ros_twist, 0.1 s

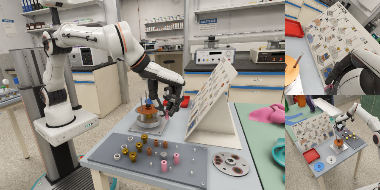R 751 120 122, 3 4 -100, 47 88 5, 4, tips 22 54 177, 33 81 178, 9 79 178, -14 60 79, -31 59 72. Base. Camera 1050 -327 373, -64 70 -33, 75 65 -7

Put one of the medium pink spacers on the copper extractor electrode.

twist: {linear: {x: -0.152, y: 0.106, z: 0.155}, angular: {x: -0.02, y: -0.04, z: 0.27}}
gripper: {position: 0.000}
thumb: {thumb_x: 0.000, thumb_y: 0.000, thumb_z: 0.000}
index: {index_x: 0.000, index_y: 0.000, index_z: 0.000}
middle: {middle_x: 0.000, middle_y: 0.000, middle_z: 0.000}
ring: {ring_x: 0.000, ring_y: 0.000, ring_z: 0.000}
little: {little_x: 0.000, little_y: 0.000, little_z: 0.000}
cmd_vel: {linear: {x: 0.000, y: 0.000}, angular: {z: 0.00}}
